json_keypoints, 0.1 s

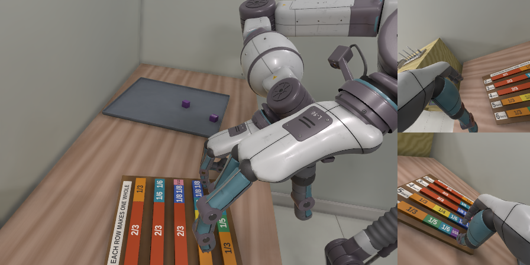R 610 -54 70, 5 1 -100, 99 -11 5, 17, tips 22 32 154, 23 85 155, 8 54 90. L 650 233 262, 0 -1 -100, -98 -18 0, 119, tips 22 14 152, 30 -130 154, 6 -130 154. Base. Camera 799 489 543, -19 -84 -51, -98 15 13
{"right": {"points": [603.6, -54.9, 189.5, 591.4, -52.2, 68.7, 628.5, -56.2, 70.6], "thumb": [22.1, 31.6, 153.6], "index": [22.7, 84.6, 155.3], "middle": [8.5, 54.0, 90.5]}, "left": {"points": [650.0, 234.1, 382.2, 581.7, 221.2, 262.2, 718.5, 245.8, 262.1], "thumb": [21.6, 13.6, 151.9], "index": [29.9, -129.6, 153.6], "middle": [5.8, -130.2, 154.5]}, "base": [0.0, 0.0, 0.000]}

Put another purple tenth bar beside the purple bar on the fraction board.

{"right": {"points": [614.4, -94.3, 203.5, 600.9, -90.2, 82.8, 638.9, -96.4, 84.5], "thumb": [21.0, 30.8, 153.6], "index": [22.7, 86.3, 155.3], "middle": [8.4, 54.2, 91.8]}, "left": {"points": [649.7, 233.7, 381.9, 581.2, 220.9, 262.0, 718.0, 245.4, 261.8]}}
